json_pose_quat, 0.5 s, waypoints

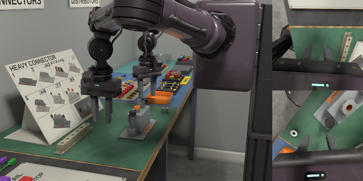R 339 -125 103, 0 0 -100, 65 76 0, 49. L 372 267 133, 0 0 -100, 100 -8 0, 31. Base. Camera 11 1108 464, 28 -92 -26, -96 -29 0
{"right": {"position": [0.339, -0.125, 0.103], "rotation": [0.001, 0.347, 0.938, 0.001], "gripper": 0.049}, "left": {"position": [0.372, 0.267, 0.133], "rotation": [0.001, -0.736, -0.677, 0.000], "gripper": 0.031}, "base": [0.000, 0.000, 0.000]}

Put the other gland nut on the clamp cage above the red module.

{"right": {"position": [0.342, -0.176, 0.080], "rotation": [0.000, -0.120, 0.993, 0.001]}, "left": {"position": [0.372, 0.267, 0.132], "rotation": [0.002, -0.736, -0.677, 0.000]}}
